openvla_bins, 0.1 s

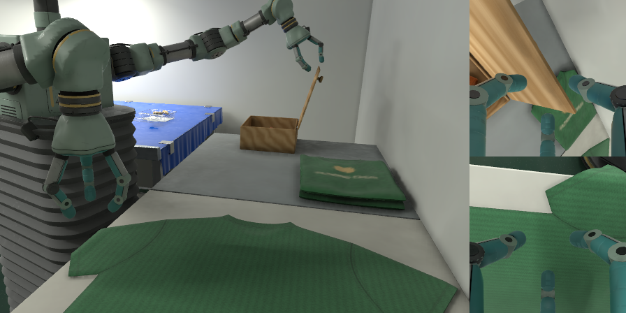R -237 74 594, -2 95 31, 60 -23 77, 57, tips 0 -36 147, 32 18 147, -32 19 147. L 288 -341 1338, 53 83 15, 82 -47 -33, 55, tips 0 35 146, 31 -18 146, -31 -18 146. Base. Camera 408, 2 -95 -30

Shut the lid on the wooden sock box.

128 128 128 128 128 128 102 128 128 128 128 128 128 128 128 128 124 136 131 128 128 128 99 128 128 128 128 128 128 128 128 128 128 128 128
